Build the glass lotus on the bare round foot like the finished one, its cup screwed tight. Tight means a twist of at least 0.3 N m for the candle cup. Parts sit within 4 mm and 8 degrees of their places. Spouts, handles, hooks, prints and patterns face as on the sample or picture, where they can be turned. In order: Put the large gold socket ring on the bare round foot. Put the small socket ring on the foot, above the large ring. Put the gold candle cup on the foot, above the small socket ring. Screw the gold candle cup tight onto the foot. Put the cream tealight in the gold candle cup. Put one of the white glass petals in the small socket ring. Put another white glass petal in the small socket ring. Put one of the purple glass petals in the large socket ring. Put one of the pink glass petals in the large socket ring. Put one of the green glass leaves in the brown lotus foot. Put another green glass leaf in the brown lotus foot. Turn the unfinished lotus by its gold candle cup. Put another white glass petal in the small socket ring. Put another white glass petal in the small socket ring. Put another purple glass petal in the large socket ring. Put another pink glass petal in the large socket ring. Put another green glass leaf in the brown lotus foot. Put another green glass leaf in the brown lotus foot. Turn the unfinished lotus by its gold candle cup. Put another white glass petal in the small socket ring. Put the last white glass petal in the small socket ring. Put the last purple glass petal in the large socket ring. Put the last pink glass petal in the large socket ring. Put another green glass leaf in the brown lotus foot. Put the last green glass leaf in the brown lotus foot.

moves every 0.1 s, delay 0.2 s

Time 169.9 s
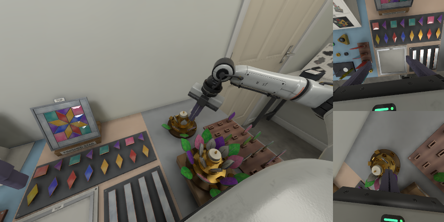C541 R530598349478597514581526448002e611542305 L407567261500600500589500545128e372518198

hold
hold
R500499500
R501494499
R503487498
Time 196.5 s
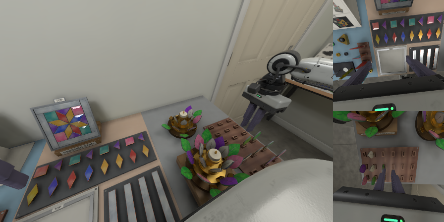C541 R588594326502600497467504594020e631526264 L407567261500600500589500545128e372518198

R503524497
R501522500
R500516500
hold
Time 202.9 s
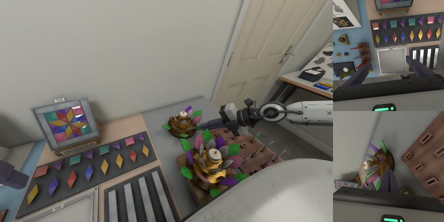C541 R542605341440571537560570462002e628520269 L407567261500600500589500545128e372518198

hold
hold
R500500499
R500499499
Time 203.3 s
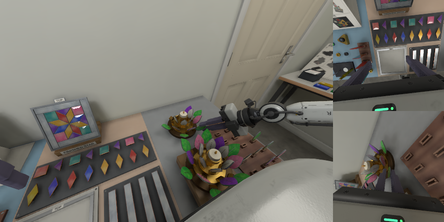C541 R543605341440571538560571462017e628519269 L407567261500600500589500545128e372518198

R504495497
R509489494
R513484492
R513481492499499499534
R505481495498494497500
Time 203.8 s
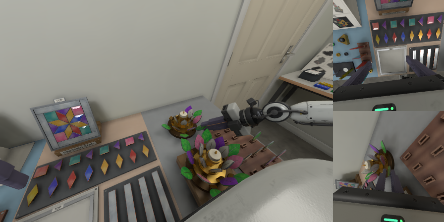C541 R545602339440571538560571462017e629517263 L407567261500600500589500545128e372518198

R495483500496489494500
R485486505495484489500
R480487509494479485500
R479489511495477483500
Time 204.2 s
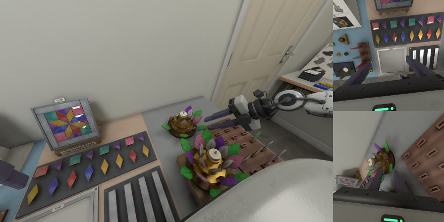C541 R546594338442576528569565467051e629519266 L407567261500600500589500545128e372518198

R479491512496476482500
R480492512498476482500e462561572
R479492514500475481500e447549570
R477492516502474479500e438529564
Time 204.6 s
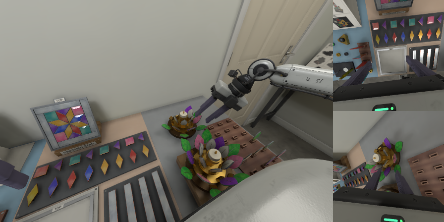C541 R537589343458590505590543492051e619541294 L407567261500600500589500545128e372518198

R476493518504473479500e434511555
R477496518505475480500e442495541
R479502516505480485500e456488527
R484507513505486490500e473487515
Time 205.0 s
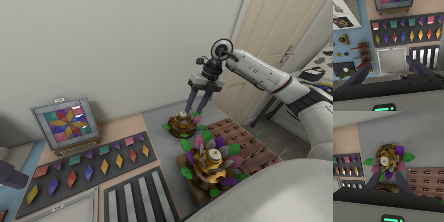C541 R526586351490599497594511533051e593547318 L407567261500600500589500545128e372518198

R491512508503492495500e489491506
R497512503502497498500e499494501
R500508501e503497499
hold
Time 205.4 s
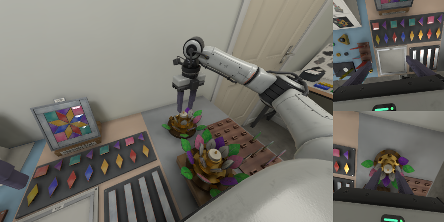C541 R521590355500600500589500546051e585543322 L407567261500600500589500545128e372518198

hold
R499506499
R499513498499500501500
R499519498
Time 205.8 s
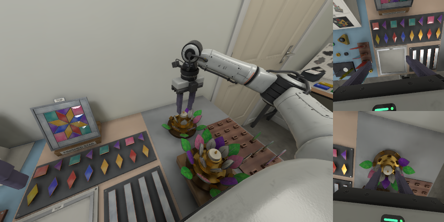C541 R521591355500600501589499546051e586543322 L407567261500600500589500545128e372518198

R500521499
R500518500
R500512500
R499506500
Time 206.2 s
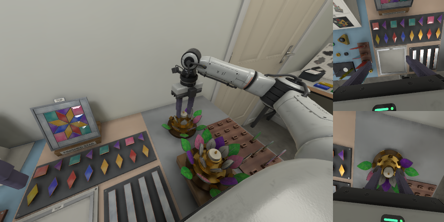C541 R521599354500600500589500546051e587546321 L407567261500600500589500545128e372518198

hold
R500500500
R500500500500500500480
hold
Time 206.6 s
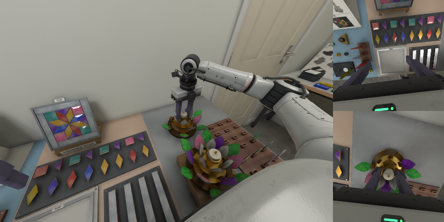C541 R521602354500600500589500546051e587547321 L407567261500600500589500545128e372518198

hold
R500500500
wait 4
R500495500
R500489500
R500485500
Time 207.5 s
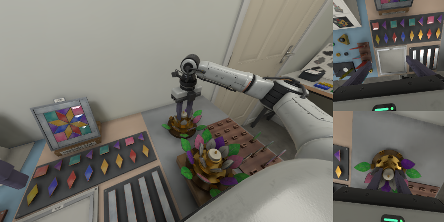C541 R521602354500600500589500546044e587547321 L407567261500600500589500545128e372518198

R499481500500501500500
R499481500500508500500
R498483500501516501500
R499479499501526501500
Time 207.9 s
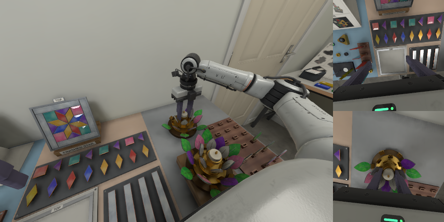C541 R521600354501600499590500544044e586546321 L407567261500600499589500545128e372518197

R499480499500533500500
R499484499500538500500
R498489499501539500500
R500489500501540500500
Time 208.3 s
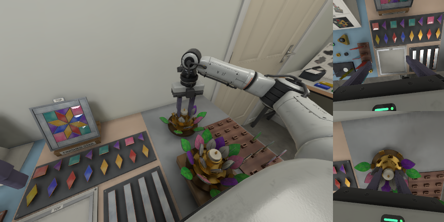C541 R521597354500600499600500495044e586546321 L407567261500600500589500545128e372518197

R499488500500540500500
R499489499500540500500
R499489499500540500500
R500488499500540500500
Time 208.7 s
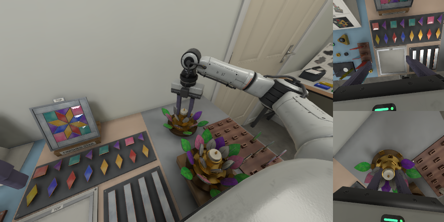C541 R521597354500600499583499444044e586546321 L407567261500600500589500545128e372518197

R500488499500539500500
R499488499501538500500
R498488499501536501500
R499488500500529501500
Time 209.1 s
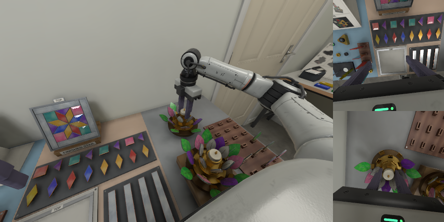C541 R521597354500600499535499406044e586547321 L407567261500600499589500545128e372518197

R499489499500520500500
R499493499500510500500e500499500
R499497499501503501500e502500499
R499500499e504501498
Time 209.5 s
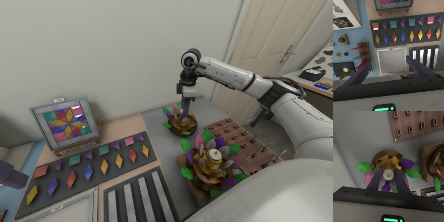C541 R521598354501600499496499400044e586548321 L407567261500600499589500545128e372518197

R500501499e502500499
R499497499e500499500
Re499498501
hold
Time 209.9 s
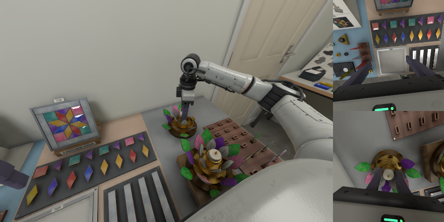C541 R521602354500600500496500400044e587549320 L407567261500600500589500545128e372518197

hold
R500492501
R501500501501501500510
R501500501501501500507
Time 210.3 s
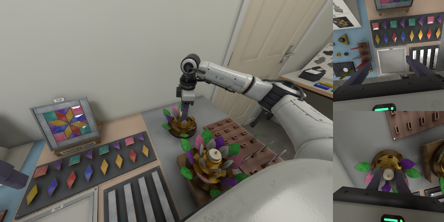C541 R521601354500600500496500400044e587549321 L407567261500600500589500545128e372518198

hold
hold
R502502499
R502494499
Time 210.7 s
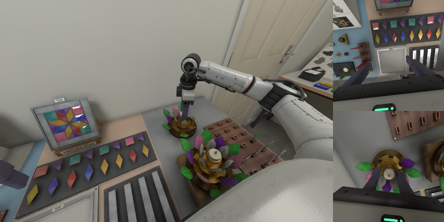C541 R521601355499600501495501400054e587549321 L407567261500600500589500545128e372518198

R501484499
R500476499
R501473498499499500469e497486503
R507476495499496500500e506483499
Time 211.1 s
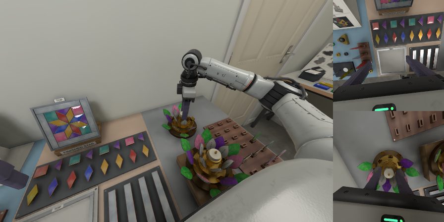C541 R521593355499600501495501400040e586547321 L407567261500600500589500545128e372518198

R514482490500490499500e513486495
R521489484500478498500e519492491
R525494480500467498500e525493487
R526498480500460498500e526495485
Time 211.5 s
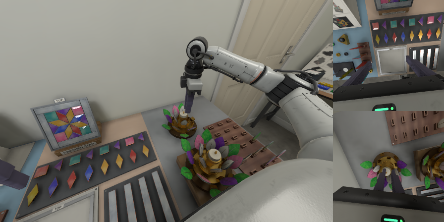C541 R527587351501600501512501401020e591542319 L407567261500600500589500545128e372519198

R526499481501456498500e524498484
R525500481501454498500
R525501481501454498500
R525502481501454498500
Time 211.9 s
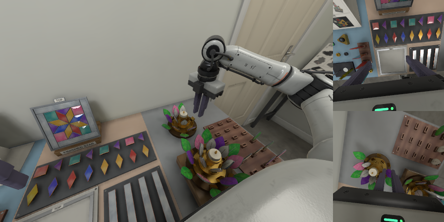C541 R538586342502600504569501428020e603540312 L407567261500600500589500545128e372518198

R524502481502454498500
R524503481502454499500
R524503481502454499500
R523503482502454500500
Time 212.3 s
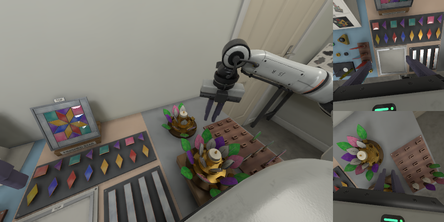C541 R549587334501600508599500489020e615538300 L407567261500600500589500545128e372518198

R523503481501454500500
R523504481501454500500
R523504480501454501500
R523504480501454502500
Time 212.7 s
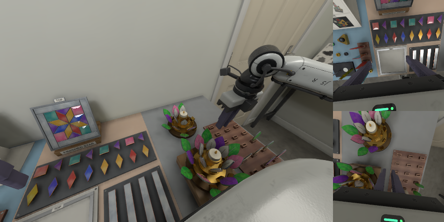C541 R559589325495599510584499555020e626534281 L407567261500600500589500545128e372518198

R523505480501454502500
R522506480501454502500e508496459
R522506479501454502500e505500464
R523507479500455501500e503502471
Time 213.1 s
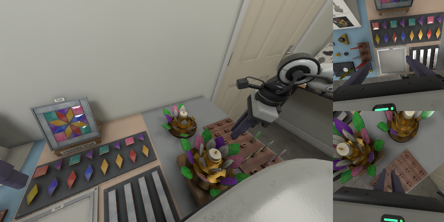C541 R569591317486599505530500595020e632530261 L407567261500600500589500545128e372518198

R523510478500458501500
R522514480500466501500
R519517482499477501500
R510521487499488500500
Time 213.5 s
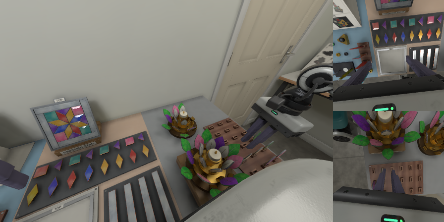C541 R578596307483599496471499596020e632530248 L407567261500600500589500545128e372518198

R502524494500495499500
R498522498
R497517499
R498510499
